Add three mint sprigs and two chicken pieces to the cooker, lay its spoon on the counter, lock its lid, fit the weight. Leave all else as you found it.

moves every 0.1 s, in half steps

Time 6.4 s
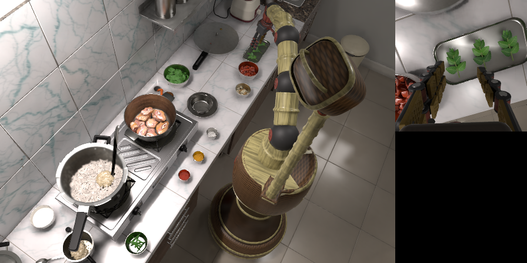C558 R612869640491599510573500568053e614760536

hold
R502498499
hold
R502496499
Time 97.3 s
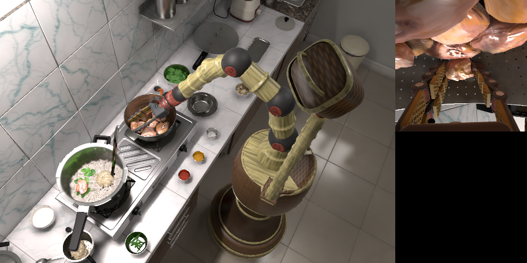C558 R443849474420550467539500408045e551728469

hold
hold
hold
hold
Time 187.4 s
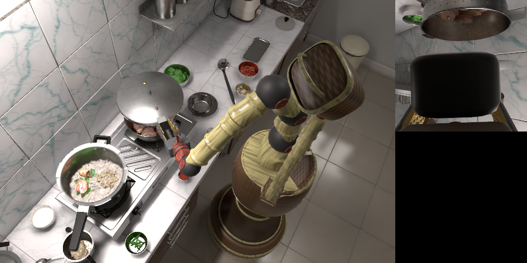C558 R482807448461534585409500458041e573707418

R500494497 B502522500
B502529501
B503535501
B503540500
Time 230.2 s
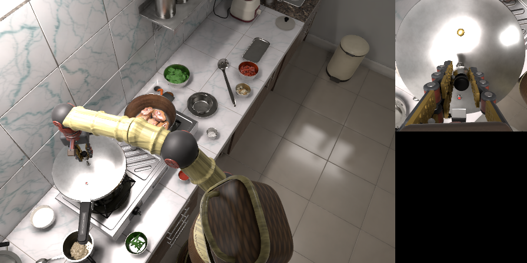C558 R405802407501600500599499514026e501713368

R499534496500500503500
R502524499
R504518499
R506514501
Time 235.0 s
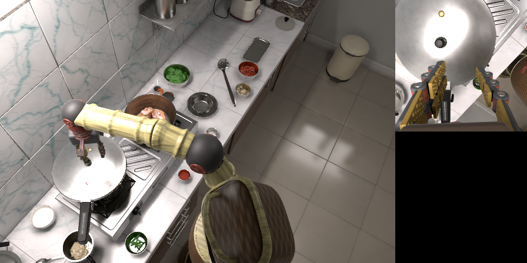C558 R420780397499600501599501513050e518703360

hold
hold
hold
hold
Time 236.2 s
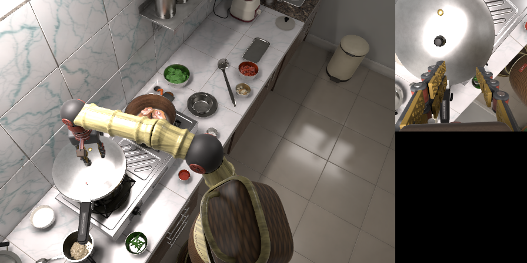C558 R420780397499600500599500514050e518703360

hold
hold
hold
hold
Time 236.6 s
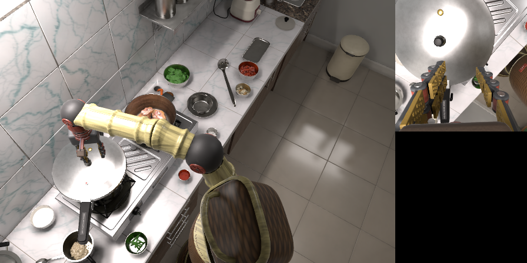C558 R420780397499600500599500514050e518703360

hold
hold
hold
hold
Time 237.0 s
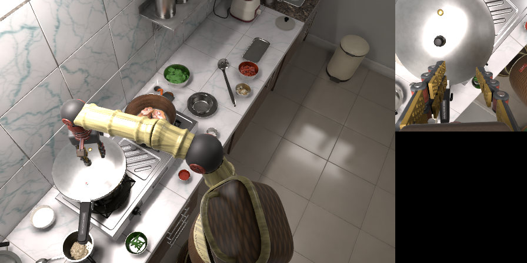C558 R420780397499600500599500514050e518703360

hold
hold
hold
hold
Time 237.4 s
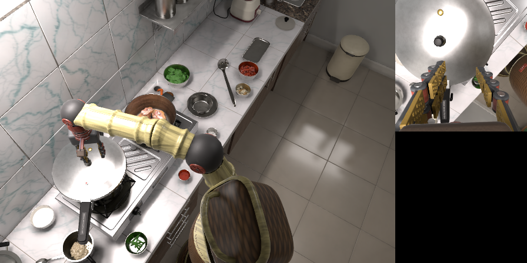C558 R420780397499600500599500514050e518703360

hold
hold
hold
hold
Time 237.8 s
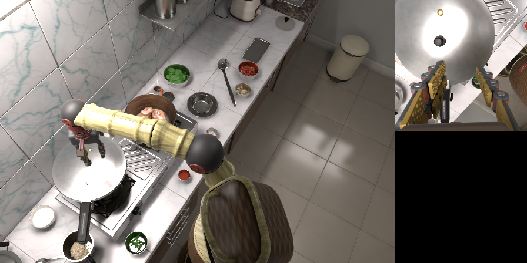C558 R420780397499600500599500514050e518703360

done
